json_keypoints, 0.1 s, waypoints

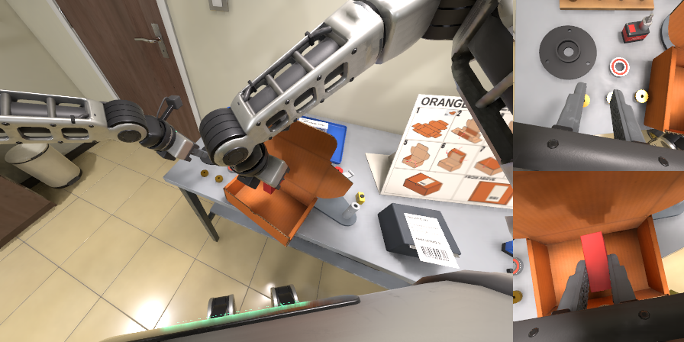R 354 -82 157, 28 -42 -87, -72 -69 10, 23. L 496 108 130, 41 -40 -82, -73 -69 -3, 30. Base. Head -8 52. Camera 115 -10 492, 61 -9 -78, -14 -99 0
{"right": {"points": [321.2, -32.2, 261.3, 369.7, -67.4, 155.1, 338.6, -97.0, 159.5]}, "left": {"points": [447.0, 155.4, 228.3, 477.8, 90.6, 128.8, 514.1, 125.1, 130.2]}, "base": [0.0, 0.0, 0.000], "head": [-0.139, 0.902]}

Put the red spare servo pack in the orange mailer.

{"right": {"points": [371.3, -18.9, 236.3, 420.2, -57.3, 133.1, 405.4, -71.0, 133.2]}, "left": {"points": [446.4, 154.9, 227.0, 478.1, 90.3, 127.7, 514.6, 124.6, 129.7]}, "base": [-0.3, -0.1, 0.000], "head": [-0.141, 0.898]}
